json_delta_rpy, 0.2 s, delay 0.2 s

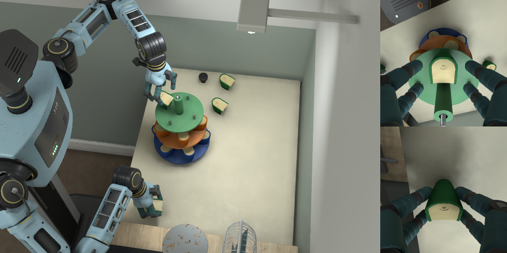R 389 -50 45, 27 4 -96, -13 99 0, 27, tips 19 -21 129, 19 22 130, -19 27 131, -19 -27 131. L 373 262 267, 5 -2 -100, 36 93 -1, 55, tips 19 36 131, 19 -35 131, -19 -37 131, -19 37 131. Base. Camera 671 -664 1537, -12 53 -84, 99 16 -4

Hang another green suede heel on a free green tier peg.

{"right": {"position": {"x": 3.1, "y": 36.0, "z": 39.2}, "rotation": {"roll": 0.0, "pitch": 0.0, "yaw": 9.5}, "grip": 0.11, "thumb": {"thumb_x": 0.5, "thumb_y": 2.9, "thumb_z": -2.1}, "index": {"index_x": 0.0, "index_y": -4.2, "index_z": -3.1}, "middle": {"middle_x": 0.0, "middle_y": -4.0, "middle_z": -4.1}, "ring": {"ring_x": 0.0, "ring_y": 3.9, "ring_z": -3.0}}, "left": {"position": {"x": 12.3, "y": 38.2, "z": 16.4}, "rotation": {"roll": 0.0, "pitch": -0.6, "yaw": -0.5}, "grip": 0.50}}
